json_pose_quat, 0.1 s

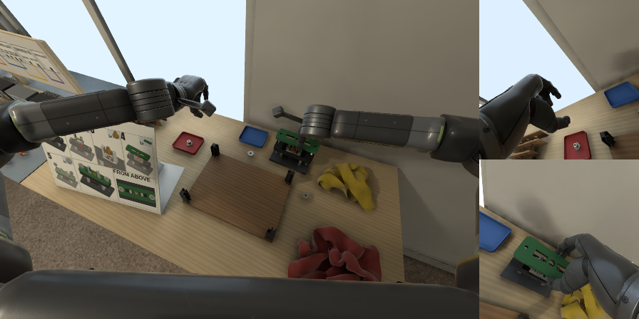R 496 -198 125, 4 0 -100, 90 -43 3, 48, tips 16 14 124, 24 77 125, 6 77 126, -10 43 56, -22 42 51. L 515 130 252, 36 -6 -93, -91 21 -36, 26, tips 15 -18 125, 15 -75 126, 6 -43 74, -10 -40 66, -21 -39 60. Base. Head 2 55. Camera 69 3 625, 56 2 -83, 4 -100 0
{"right": {"position": [0.496, -0.198, 0.125], "rotation": [0.011, 0.845, 0.535, 0.016], "gripper": 0.048, "thumb": [0.016, 0.014, 0.124], "index": [0.024, 0.077, 0.125], "middle": [0.006, 0.077, 0.126], "ring": [-0.010, 0.043, 0.056], "little": [-0.022, 0.042, 0.051]}, "left": {"position": [0.515, 0.130, 0.252], "rotation": [0.122, -0.614, 0.768, -0.139], "gripper": 0.026, "thumb": [0.015, -0.018, 0.125], "index": [0.015, -0.075, 0.126], "middle": [0.006, -0.043, 0.074], "ring": [-0.010, -0.040, 0.066], "little": [-0.021, -0.039, 0.060]}, "base": [0.000, 0.000, 0.000], "head": [0.036, 0.961]}

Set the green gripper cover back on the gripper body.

{"right": {"position": [0.495, -0.198, 0.122], "gripper": 0.033, "thumb": [0.016, 0.029, 0.122], "index": [0.023, 0.070, 0.124], "middle": [0.006, 0.069, 0.123]}, "left": {"middle": [0.006, -0.043, 0.073], "ring": [-0.010, -0.040, 0.065]}}
